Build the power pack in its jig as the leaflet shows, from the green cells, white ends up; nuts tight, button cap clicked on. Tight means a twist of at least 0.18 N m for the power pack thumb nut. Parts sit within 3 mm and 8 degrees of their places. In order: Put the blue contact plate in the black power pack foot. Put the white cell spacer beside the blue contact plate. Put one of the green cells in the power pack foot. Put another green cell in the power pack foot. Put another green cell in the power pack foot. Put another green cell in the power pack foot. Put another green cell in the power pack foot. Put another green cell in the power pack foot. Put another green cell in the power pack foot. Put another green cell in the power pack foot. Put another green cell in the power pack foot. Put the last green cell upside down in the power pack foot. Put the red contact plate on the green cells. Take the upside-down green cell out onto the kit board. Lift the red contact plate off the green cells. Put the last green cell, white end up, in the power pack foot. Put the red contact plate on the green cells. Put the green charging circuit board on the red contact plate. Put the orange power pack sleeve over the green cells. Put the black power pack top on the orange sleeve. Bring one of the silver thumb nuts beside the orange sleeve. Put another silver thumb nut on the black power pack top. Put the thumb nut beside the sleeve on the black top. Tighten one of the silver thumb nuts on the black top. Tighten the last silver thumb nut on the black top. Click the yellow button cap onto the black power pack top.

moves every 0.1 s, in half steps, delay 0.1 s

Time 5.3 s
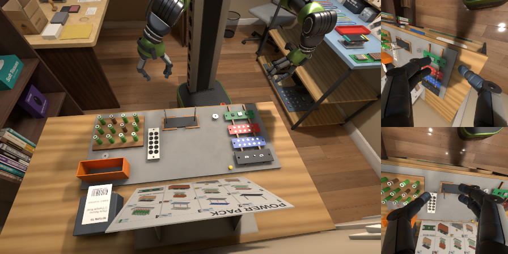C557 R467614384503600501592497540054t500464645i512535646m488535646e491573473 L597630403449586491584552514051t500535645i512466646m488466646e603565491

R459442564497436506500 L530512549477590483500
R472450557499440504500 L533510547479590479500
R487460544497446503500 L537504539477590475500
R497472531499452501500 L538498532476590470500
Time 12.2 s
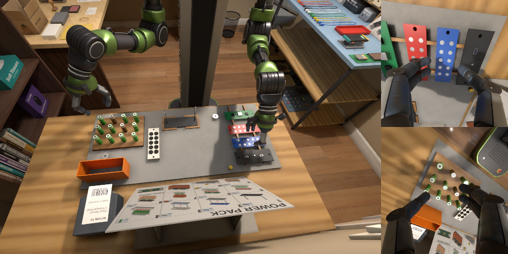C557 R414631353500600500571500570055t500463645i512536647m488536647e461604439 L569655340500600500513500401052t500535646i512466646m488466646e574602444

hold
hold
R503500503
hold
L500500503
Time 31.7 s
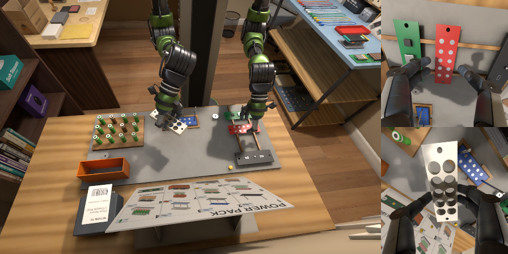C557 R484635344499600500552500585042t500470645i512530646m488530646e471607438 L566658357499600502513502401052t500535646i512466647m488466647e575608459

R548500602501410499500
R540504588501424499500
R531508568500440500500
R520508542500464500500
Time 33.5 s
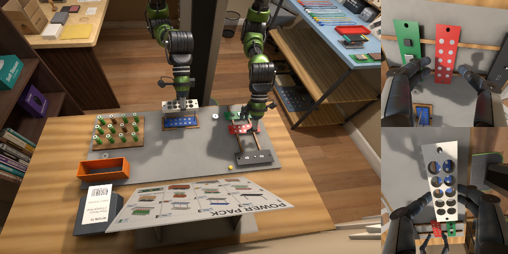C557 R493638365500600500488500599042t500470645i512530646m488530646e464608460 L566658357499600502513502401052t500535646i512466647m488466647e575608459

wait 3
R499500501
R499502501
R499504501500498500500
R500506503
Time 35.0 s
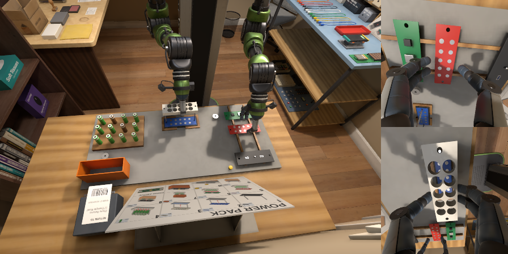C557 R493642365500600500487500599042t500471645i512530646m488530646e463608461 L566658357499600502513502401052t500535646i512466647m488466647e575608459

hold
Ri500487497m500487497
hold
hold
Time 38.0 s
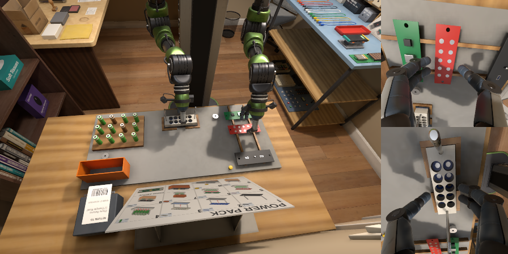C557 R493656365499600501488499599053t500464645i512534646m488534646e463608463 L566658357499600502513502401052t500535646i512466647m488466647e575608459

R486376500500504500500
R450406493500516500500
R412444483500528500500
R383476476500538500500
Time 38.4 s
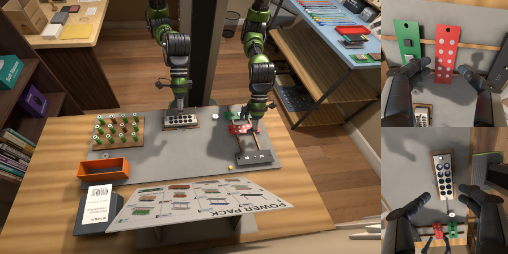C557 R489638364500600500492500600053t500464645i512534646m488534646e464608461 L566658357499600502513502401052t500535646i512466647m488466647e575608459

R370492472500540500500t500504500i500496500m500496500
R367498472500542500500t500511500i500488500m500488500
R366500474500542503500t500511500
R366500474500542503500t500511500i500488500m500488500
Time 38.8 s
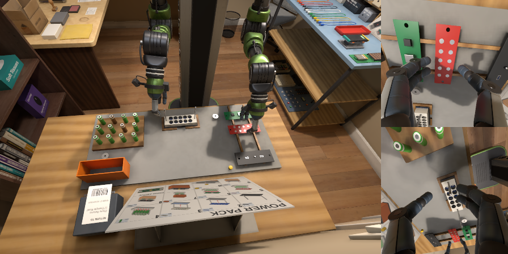C557 R469636359501600501515499599041t500470645i512528647m488528646e466608459 L566658357499600502513502401052t500535646i512466647m488466647e575608459

R366500474500542503500t500502500i500499500m500499500
R364500472499542501500t500506499i500495499m500495499
R364500472499542501500t500501500i500499500m500499500
R366498471499542501500t500505499i500495499m500495499
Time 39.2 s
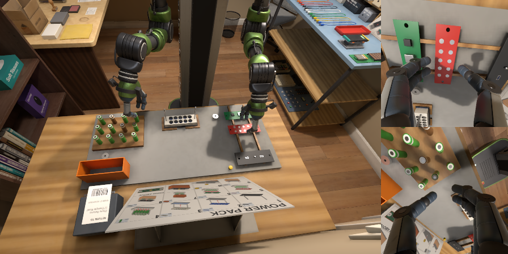C557 R447636355501600500537499593026t500478645i512521646m488521646e467608452 L566658357499600502513502401052t500535646i512466647m488466647e575608459

R367502472499542501500t500501501i500498501m500498501
R375518475499540501500t500503500i500498500m500498500
R390536478500536503500t500508497i500494498m500494498
R422550485500526503500t500500501i500501500m500501500
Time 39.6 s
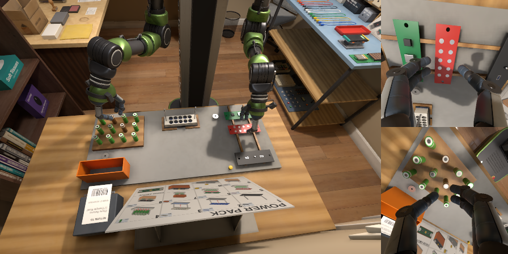C557 R426638350501600500558499582021t500481645i512518646m488518646e464608443 L566658357499600502513502401052t500535646i512466647m488466647e575608459

R455554492t500498501i500502501m500502501
R483542497
hold
R501508501
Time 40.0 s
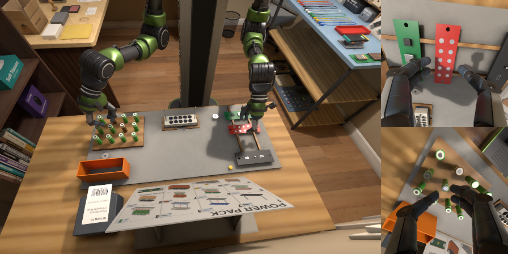C557 R418646348501600500565499576021t500481645i512519647m488519647e462608439 L565658357499600502513502401052t500535646i512466647m488466647e575608459

R501502501
hold
R500500503
hold
hold
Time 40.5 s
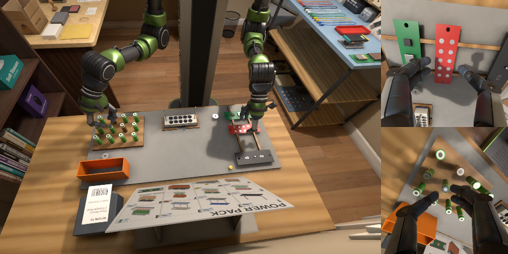C557 R418647348500600500565500576022t500480645i512519647m488519647e462608439 L566658357499600502513502401052t500535646i512466647m488466647e575608459

R501514501
R501530501
R501540501
R501538501
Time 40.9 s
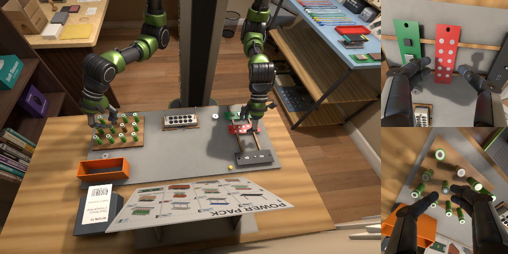C557 R418649348500600500565500576022t500480645i512519647m488519647e462608440 L566658357499600502513502401052t500535646i512466647m488466647e575608459

R501526501
hold
hold
Rt500504500i500495500m500495500
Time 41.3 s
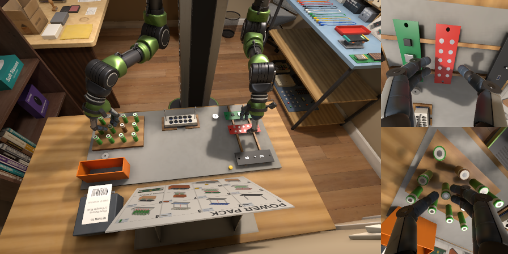C557 R418654348500600500565500576022t500480645i512519647m488519647e462608440 L566658357499600502513502401052t500535646i512466647m488466647e575608459

hold
Rt500504500i500494500m500494500
Rt500504501i500494500m500494500
Rt500504501
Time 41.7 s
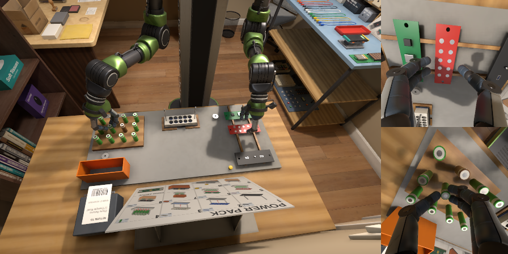C557 R418654348500600500565500576013t500484645i512514647m488514647e462608440 L566658357499600502513502401052t500535646i512466647m488466647e575608459

Rt500501499i500499499m500498499
Rt500504497i500497498m500497498
Rt500505497i500496498m500496498
R501494501t500506498
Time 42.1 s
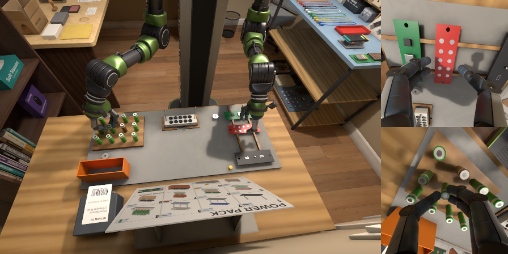C557 R418654348500600500565500576010t500485645i512512646m488513647e462608440 L566658357499600502513502401052t500535646i512466647m488466647e575608459

R501476501i500496499m500495499
R500452503
R500418503m500495498
R503388503
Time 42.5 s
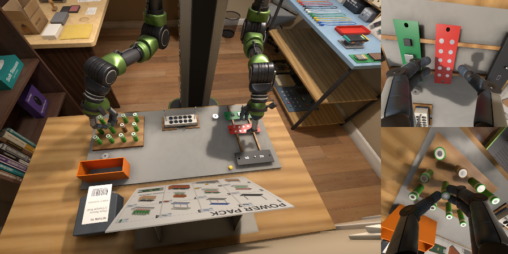C557 R418650348500600500565500576009t500486645i512512647m488513647e462608440 L566658357499600502513502401052t500535646i512466647m488466647e575608459

R511368506500496500500
R525366508497492500500
R559394517497482500500
R595426527494470500500
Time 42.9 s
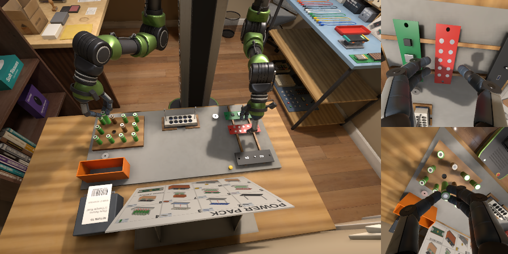C557 R420629348500600499563501578009t500486645i512512647m488513647e461607437 L565658357499600502513502401052t500535646i512466647m488466647e575608459

R623462535493462501500
R634482538492458500500
R640494538492456500500
R640498538490456499500
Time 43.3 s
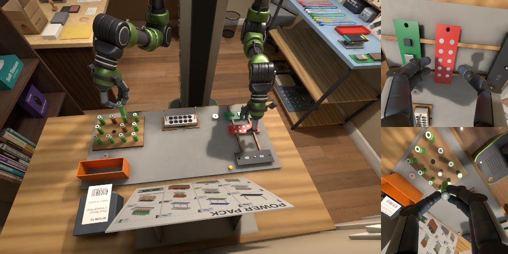C557 R439623353499600495545505589009t500486645i512512647m488513647e465608444 L566658357499600502513502401052t500535646i512466647m488466647e575608459

R640500538490456499500
R640500538490456499500
R640500538490454499500
R640500538490454499500
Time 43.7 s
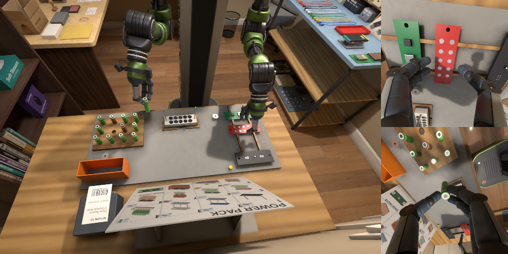C557 R459622358501599490525510596009t500486645i512512647m488513647e467608458 L566658357499600502513502401052t500535646i512466647m488466647e575608459

R640500538490454499500
R640500538490456499500
R639504536490456499500
R632514535492458500500
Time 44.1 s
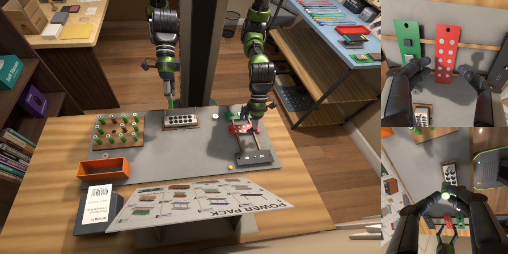C557 R482622364503599485500515599009t500486645i512512647m488513647e464607466 L566658357499600502513502401052t500535646i512466647m488466647e575608459

R601544527493468499500
R562576517497480497500
R530600507
R513602499
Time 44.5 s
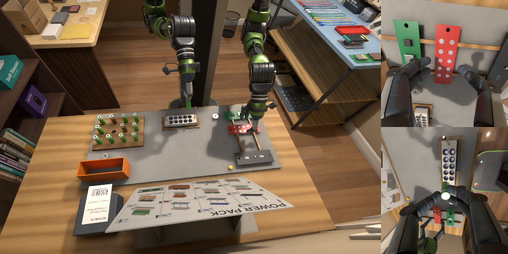C557 R499628369506598482481519596009t500486645i512512647m488513647e459606469 L566658357499600502513502401052t500535646i512466647m488466647e575608459

R507586490
R507562484
R506536486
hold
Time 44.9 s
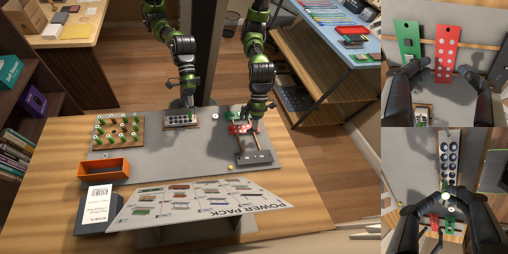C557 R501644367507598483480519596009t500486645i512512647m488513647e458606471 L566658357499600502513502401052t500535646i512466647m488466647e575608459

R503506497
R501502501
hold
hold
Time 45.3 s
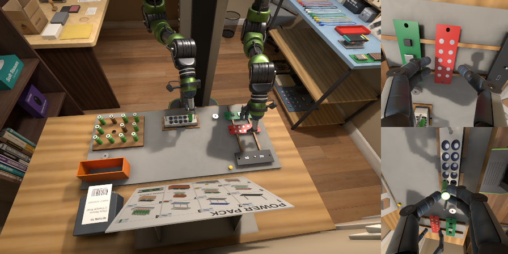C557 R502645366507598482480519596009t500486645i512512647m488513647e458606470 L566658357499600502513502401052t500535646i512466647m488466647e575608459

R500504500500500503500
R500506497
R501508496503500503500
R501506499
R500504503
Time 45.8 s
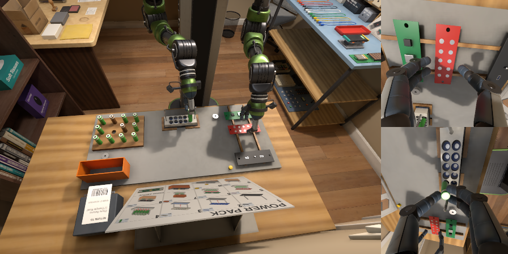C557 R502646365506598483479518596009t500486645i512512647m488513647e458606470 L566658357499600502513502401052t500535646i512466647m488466647e575608459

R497502508
R496502510
hold
R500502503506500503500
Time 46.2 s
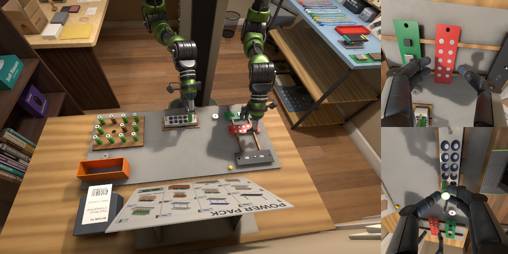C557 R502647366506598484479517596009t500486645i512512647m488513647e458606470 L566658357499600502513502401052t500535646i512466647m488466647e575608459

R503504494511500506500
R507506487520500508500
R508506480524500510500
R507502484520500508500
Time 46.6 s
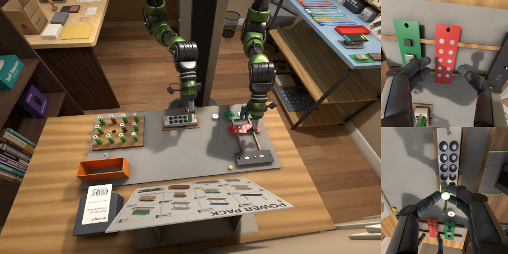C557 R502648366504599489479512597009t500486645i512512647m488513647e460607466 L566658357499600502513502401052t500535646i512466647m488466647e575608459

hold
hold
R500498503
hold
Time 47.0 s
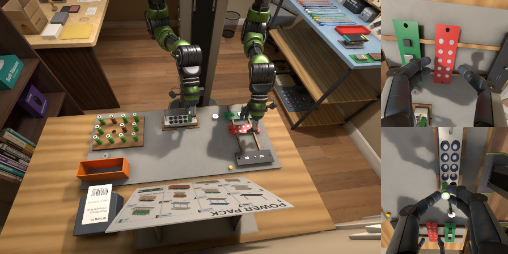C557 R503648363500600497479503598009t500486645i512512647m488513647e463608460 L566658357499600502513502401052t500535646i512466647m488466647e575608459

hold
R501510499504500501500
R501520496507500501500t500504499i500497499m500496499
R501518496507500501500t500501500i500499500m500499500
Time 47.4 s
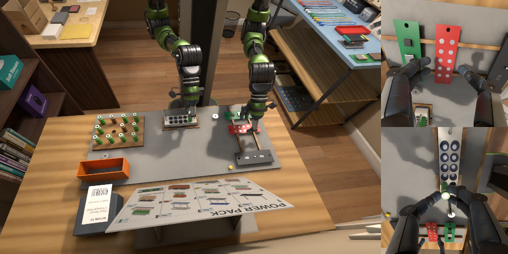C557 R503649364500600498479502598009t500486645i512512647m488513647e463608459 L566658357499600502513502401052t500535646i512466647m488466647e575608459

Rt500499500i500501500m500501500
R501502501t500498500i500502500m500502500
R500500503t500497500i500503500m500503500
hold
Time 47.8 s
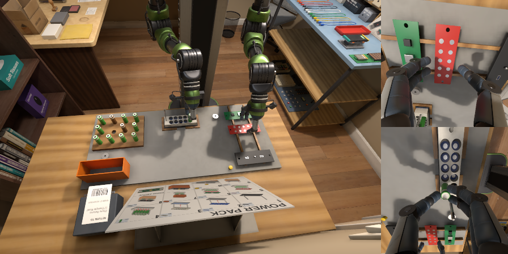C557 R503651363499600501479499598012t500484645i512513647m488514647e464608457 L566658357499600502513502401052t500535646i512466647m488466647e575608459

Ri500503500m500502500
hold
R500496500
R500478503
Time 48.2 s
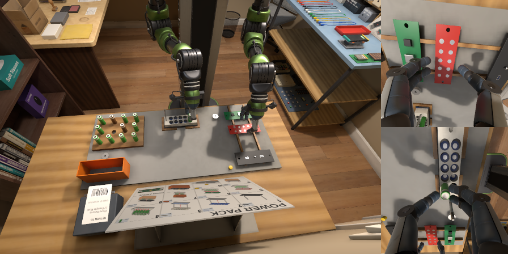C557 R503651363499600501479499598017t500482646i512516647m488516647e464608458 L566658357499600502513502401052t500535646i512466647m488466647e575608459

R499454501t500498500i500503500m500503500
R487424501500504500500
R467410502500510500500i500502500
R429426503500524500500
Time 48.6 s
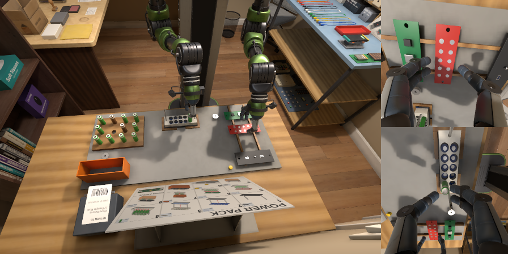C557 R502644363499600501480499598021t500480646i512519647m488519647e465608457 L566658357499600502513502401052t500535646i512466647m488466647e575608459

R394458505500536500500
R368484505499546501500
R359496503499550501500
R354498502499552501500
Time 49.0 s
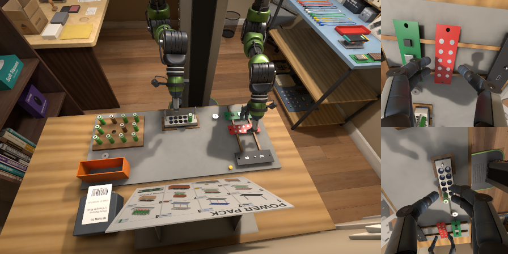C557 R488636363500600501496499600022t500480646i512519647m488519647e465608459 L566658357499600502513502401052t500535646i512466647m488466647e575608459

R353500503499552501500
R353500503499550501500
R356502503499550501500
R361516503499548501500
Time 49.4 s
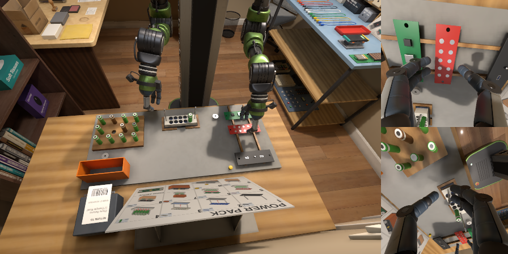C557 R462636363501600500528500596022t500480646i512519647m488519647e467608462 L566658357499600502513502401052t500535646i512466647m488466647e575608459

R374534502499544501500
R408550502500532503500
R448556502
R479544501500508503500
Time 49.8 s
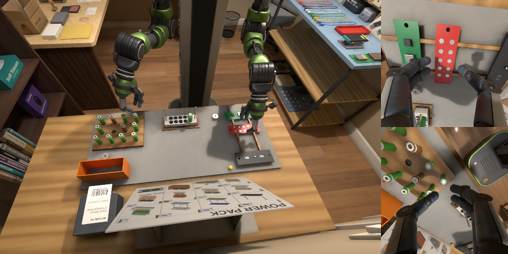C557 R443642363501600500549500587022t500480646i512519647m488519647e469608460 L566658357499600502513502401052t500535646i512466647m488466647e575608459

R493526501
R499510501
hold
hold
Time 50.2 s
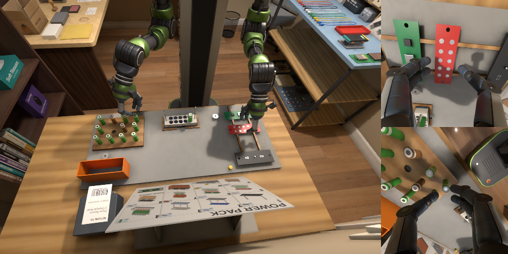C557 R441646363500600500551500586022t500480646i512519647m488519647e469608461 L566658357499600502513502401052t500535646i512466647m488466647e575608459

hold
R501514501
R500530503
R501540504
R500538503
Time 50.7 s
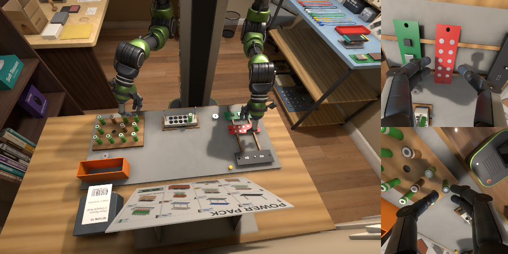C557 R441648363500600500551500586022t500480646i512519647m488519647e469608461 L566658357499600502513502401052t500535646i512466647m488466647e575608459

R501526501
R501514501
hold
Rt500504500i500495500m500495500
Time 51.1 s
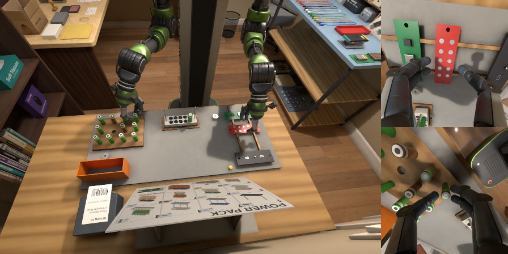C557 R441653363500600500551500586022t500480646i512519647m488519647e469608462 L566658357499600502513502401052t500535646i512466647m488466647e575608459

Rt500505500i500494500m500494500
Rt500505500i500494500m500494500
Rt500505500i500494500m500494500
Rt500502499i500498499m500497499
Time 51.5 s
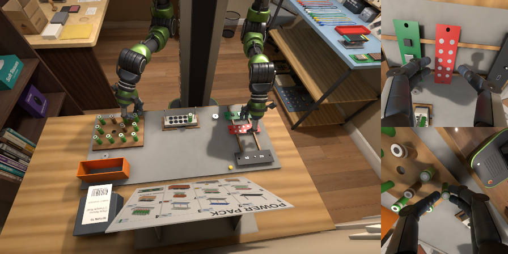C557 R441654363500600500551500586013t500484646i512514647m488515647e469608462 L566658357499600502513502401052t500535646i512466647m488466647e575608459

Rt500505498i500496498m500496498
R500496503m500496498
R500476503t500506498i500495498m500495498
R500450503i500496499
